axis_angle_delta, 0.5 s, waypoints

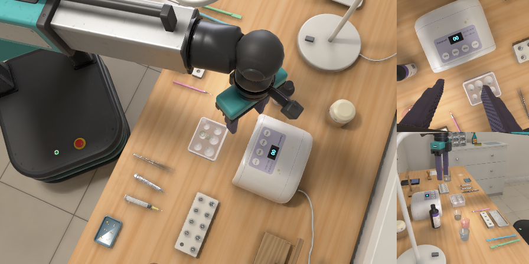R 513 562 194, 7 2 -100, 26 -97 0, 65. Camera 687 386 944, -24 9 -97, 37 93 -1

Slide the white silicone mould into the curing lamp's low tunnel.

position: -4.5 -8.5 -8.5; rotation: 0.14 -0.30 0.94 21.8; gripper: 4.9
